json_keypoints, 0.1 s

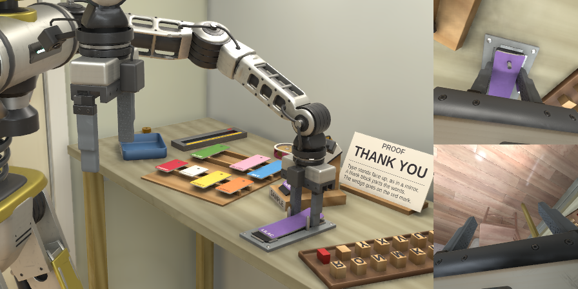R 351 -306 329, 0 0 -100, 0 100 0, 110. L 560 222 25, 0 0 -100, 78 -62 0, 45. Base. Camera 674 -1071 608, -22 92 -32, 97 23 1
{"right": {"points": [351.0, -305.5, 449.5, 351.1, -370.5, 329.5, 351.1, -240.5, 329.4]}, "left": {"points": [560.1, 222.3, 144.6, 585.3, 202.0, 24.6, 534.7, 242.3, 24.6]}, "base": [0.0, 0.0, 0.000]}

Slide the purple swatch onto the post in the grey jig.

{"right": {"points": [351.3, -305.5, 449.3, 351.3, -370.5, 329.4, 351.3, -240.5, 329.3]}, "left": {"points": [560.1, 222.2, 144.1, 586.2, 200.8, 24.1, 533.7, 243.4, 24.1]}, "base": [-0.1, 0.0, 0.000]}
